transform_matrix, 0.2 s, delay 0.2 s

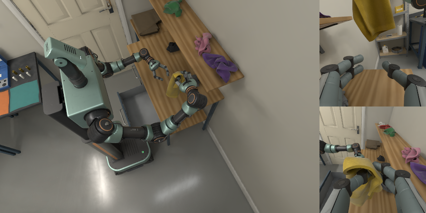R 555 -64 1299, 8 92 -37, 98 -1 19, 0, tips 0 -7 146, 12 6 147, -12 9 147. L 520 134 1050, 30 -94 -17, -92 -24 -30, 37, tips 0 27 145, 12 -26 147, -12 -27 147. Base. Camera 277 -608 2148, 10 43 -90, 93 -35 -6
right matrix: -0.170 0.982 0.080 0.555 0.382 -0.009 0.924 -0.064 0.908 0.187 -0.374 1.299; gripper: 0.000; thumb: 0.000 -0.007 0.146; index: 0.012 0.006 0.147; middle: -0.012 0.009 0.147
left matrix: -0.240 -0.922 0.304 0.520 -0.252 -0.243 -0.937 0.134 0.938 -0.301 -0.174 1.050; gripper: 0.037; thumb: 0.000 0.027 0.145; index: 0.012 -0.026 0.147; middle: -0.012 -0.027 0.147
base: 0.000 0.000 0.000

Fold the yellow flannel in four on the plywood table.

right matrix: -0.053 0.995 0.081 0.555 0.377 -0.055 0.925 -0.064 0.925 0.080 -0.372 1.301; thumb: 0.000 0.016 0.133; index: 0.012 -0.012 0.138; middle: -0.012 -0.009 0.138
left matrix: -0.239 -0.922 0.303 0.520 -0.251 -0.243 -0.937 0.133 0.938 -0.300 -0.174 1.051; thumb: 0.000 0.028 0.145; index: 0.012 -0.027 0.147
